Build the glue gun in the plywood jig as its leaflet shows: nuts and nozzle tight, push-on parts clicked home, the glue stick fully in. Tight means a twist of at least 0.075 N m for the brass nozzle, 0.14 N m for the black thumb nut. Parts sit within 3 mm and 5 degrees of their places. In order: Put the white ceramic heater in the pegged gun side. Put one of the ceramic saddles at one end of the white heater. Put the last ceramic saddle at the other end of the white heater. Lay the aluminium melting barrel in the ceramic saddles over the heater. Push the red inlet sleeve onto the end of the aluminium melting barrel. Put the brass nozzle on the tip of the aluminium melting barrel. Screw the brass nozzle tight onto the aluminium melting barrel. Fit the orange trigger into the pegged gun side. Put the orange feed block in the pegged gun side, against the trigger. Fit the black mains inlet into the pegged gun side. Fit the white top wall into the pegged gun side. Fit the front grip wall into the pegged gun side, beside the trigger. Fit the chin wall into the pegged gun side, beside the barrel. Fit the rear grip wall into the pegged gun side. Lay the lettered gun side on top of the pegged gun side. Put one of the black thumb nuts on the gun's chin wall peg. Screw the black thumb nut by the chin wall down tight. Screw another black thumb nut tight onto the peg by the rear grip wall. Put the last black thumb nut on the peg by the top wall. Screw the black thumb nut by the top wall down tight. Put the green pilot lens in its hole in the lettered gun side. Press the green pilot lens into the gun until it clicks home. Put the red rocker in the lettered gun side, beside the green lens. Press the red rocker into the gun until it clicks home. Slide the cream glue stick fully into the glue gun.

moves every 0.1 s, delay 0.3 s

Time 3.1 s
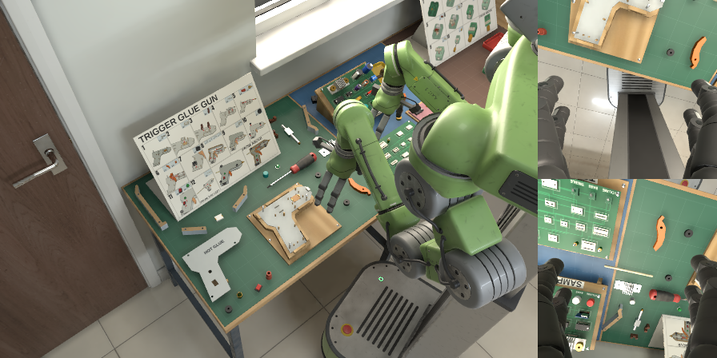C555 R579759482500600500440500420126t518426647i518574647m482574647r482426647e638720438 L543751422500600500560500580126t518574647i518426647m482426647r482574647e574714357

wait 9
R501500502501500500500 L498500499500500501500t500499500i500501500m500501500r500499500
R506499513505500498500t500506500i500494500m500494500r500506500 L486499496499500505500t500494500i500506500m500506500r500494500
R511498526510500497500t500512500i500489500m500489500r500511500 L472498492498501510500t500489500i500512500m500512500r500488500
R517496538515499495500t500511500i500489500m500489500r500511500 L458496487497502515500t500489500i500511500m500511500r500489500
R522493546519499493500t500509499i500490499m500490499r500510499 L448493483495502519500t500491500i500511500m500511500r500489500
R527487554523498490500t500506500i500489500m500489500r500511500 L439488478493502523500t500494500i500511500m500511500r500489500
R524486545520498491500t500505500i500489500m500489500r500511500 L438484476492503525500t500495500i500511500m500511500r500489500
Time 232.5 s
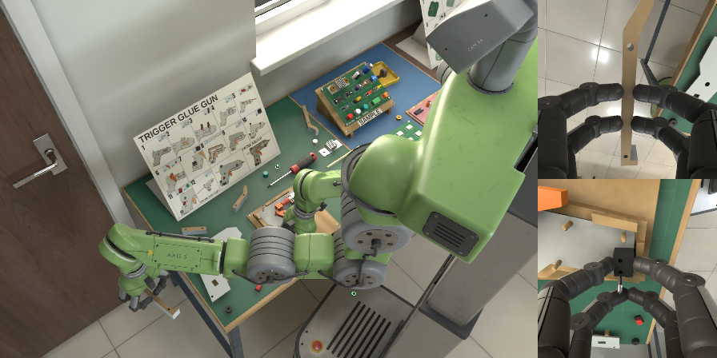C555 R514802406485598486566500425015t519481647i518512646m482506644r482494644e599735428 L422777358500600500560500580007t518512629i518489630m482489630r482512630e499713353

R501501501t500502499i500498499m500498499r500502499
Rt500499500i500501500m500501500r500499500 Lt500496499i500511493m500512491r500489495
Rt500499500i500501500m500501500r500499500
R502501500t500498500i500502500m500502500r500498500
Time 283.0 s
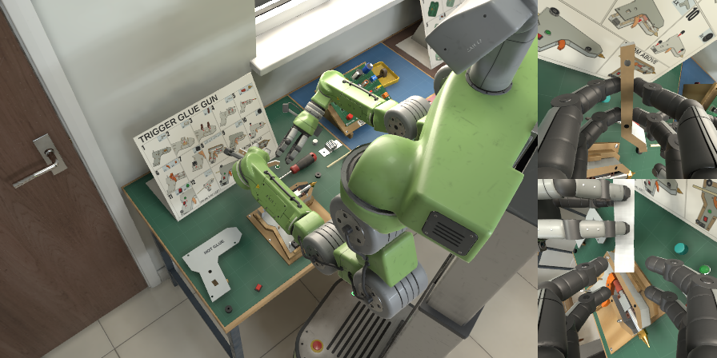C555 R508781473444560442499569572037t519473647i518527646m482527647r482473647e586718451 L486782469502570571548437561006t518510647i518488647m482489646r482511646e531724364

hold
hold
Rt500503500i500498500m500497500r500503500 L502491497500503503500
R501499500t500503499i500495499m500495499r500505499 L503483494498507508500
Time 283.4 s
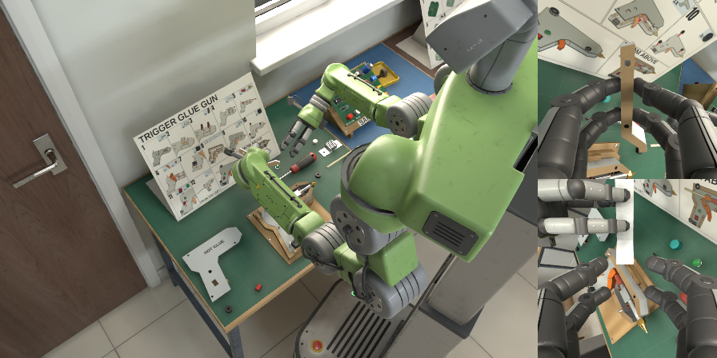C555 R511779476444559442499570572038t519473647i518527646m482527647r482473647e586716452 L486782469502570571548437561006t518510647i518488647m482489646r482511646e531724364

Rt500511497i500484495m500483495r500517495 L505484489496515515500
R501499499t500501500i500499500m500499500r500501500 L507491483494523521500
Rt500507499i500491498m500490498r500509498 L508497479492530526500
Rt500497501i500506502m500506502r500494502 L509499477491534529500
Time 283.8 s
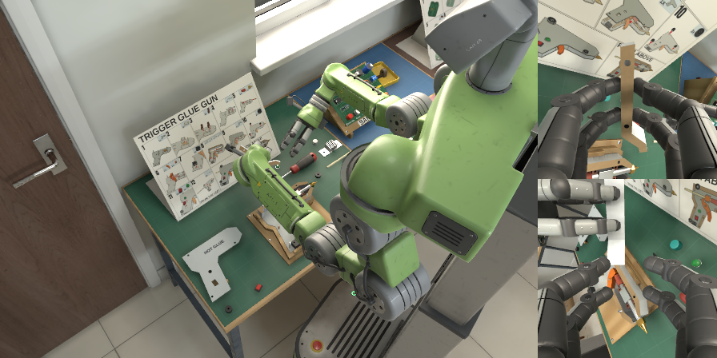C555 R511779476445559442499570572026t519478645i518520645m482520645r482480645e586716452 L487778467501572569561445557006t518510647i518488647m482489646r482511646e533723362

Rt500497501i500505502 L510502476491538529500
L510503476491539528500
L509503476491540527500
L510504476490541526500
